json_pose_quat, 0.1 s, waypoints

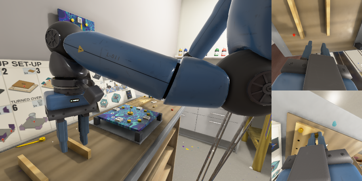R 528 -447 887, 1 0 -100, -84 -54 -1, 13. L 398 304 948, 0 0 -100, -32 -95 0, 34. Base. Camera 141 466 1136, 49 -85 -21, -86 -51 5
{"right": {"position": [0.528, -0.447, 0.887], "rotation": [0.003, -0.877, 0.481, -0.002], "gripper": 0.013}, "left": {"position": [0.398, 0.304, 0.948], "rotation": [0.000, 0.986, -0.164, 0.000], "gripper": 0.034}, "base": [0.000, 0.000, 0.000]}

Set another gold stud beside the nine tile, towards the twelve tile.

{"right": {"position": [0.528, -0.447, 0.897], "rotation": [-0.001, -0.879, 0.478, -0.001], "gripper": 0.000}, "left": {"position": [0.398, 0.304, 0.949], "rotation": [0.000, 0.986, -0.167, 0.001]}}
